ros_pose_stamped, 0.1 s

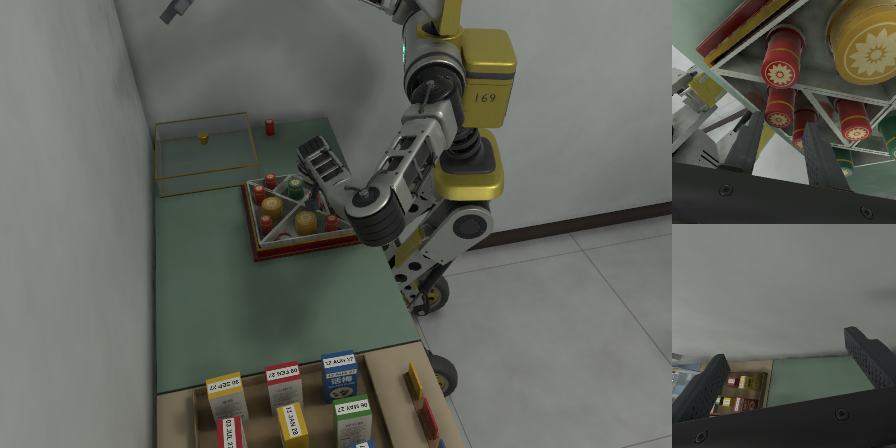R 570 139 1270, 51 70 -50, 52 -71 -47, 110. L 249 168 834, -20 -36 -91, 87 -50 0, 38. Base. Camera 175 1198 1720, 6 -73 -68, -100 -7 0
right_pose: {position: {x: 0.5701, y: 0.1392, z: 1.2704}, orientation: {x: -0.850, y: -0.161, z: -0.366, w: 0.343}}
right_gripper: {position: 0.1100}
left_pose: {position: {x: 0.2491, y: 0.1684, z: 0.8341}, orientation: {x: 0.846, y: 0.489, z: -0.183, w: 0.108}}
left_gripper: {position: 0.0375}
base: {forward: 0.0000, left: 0.0000, turn_left: 0.000}

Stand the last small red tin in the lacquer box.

right_pose: {position: {x: 0.5703, y: 0.1390, z: 1.2703}, orientation: {x: -0.850, y: -0.161, z: -0.365, w: 0.343}}
left_pose: {position: {x: 0.2671, y: 0.1388, z: 0.8591}, orientation: {x: 0.830, y: 0.515, z: -0.180, w: 0.113}}
left_gripper: {position: 0.0435}
base: {forward: 0.0001, left: 0.0001, turn_left: 0.000}
